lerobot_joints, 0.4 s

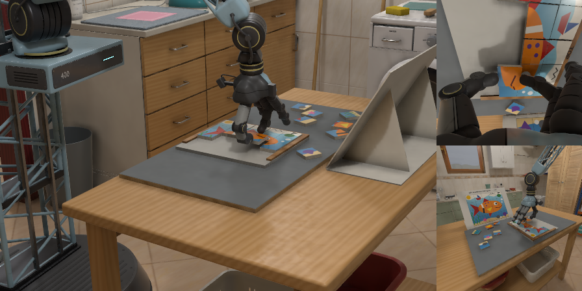R joints 19 43 26 108 -22 34 -63, 698 39 49, 0 9 -100, 12 99 9, 39, tips 0 -32 158, 30 113 166, 0 30 161, -30 114 166. Torso joints 493. Camera 1407 -1544 667, -43 83 -35, 89 45 -3
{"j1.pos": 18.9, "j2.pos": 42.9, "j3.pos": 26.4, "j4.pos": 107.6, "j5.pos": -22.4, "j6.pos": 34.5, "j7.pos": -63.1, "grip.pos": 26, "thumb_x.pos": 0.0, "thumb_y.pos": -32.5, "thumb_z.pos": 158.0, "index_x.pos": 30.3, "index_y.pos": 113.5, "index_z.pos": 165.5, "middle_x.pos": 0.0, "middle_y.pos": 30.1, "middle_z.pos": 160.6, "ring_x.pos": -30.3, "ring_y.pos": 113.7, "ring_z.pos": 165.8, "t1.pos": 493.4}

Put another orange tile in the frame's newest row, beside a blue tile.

{"j1.pos": 18.6, "j2.pos": 42.8, "j3.pos": 25.9, "j4.pos": 107.9, "j5.pos": -22.8, "j6.pos": 33.8, "j7.pos": -62.9, "grip.pos": 16, "thumb_x.pos": 0.0, "thumb_y.pos": -30.1, "thumb_z.pos": 157.0, "index_x.pos": 30.3, "index_y.pos": 113.6, "index_z.pos": 165.4, "middle_x.pos": 0.0, "middle_y.pos": 27.3, "middle_z.pos": 159.5, "ring_x.pos": -30.3, "ring_y.pos": 113.7, "ring_z.pos": 165.9, "t1.pos": 493.5}
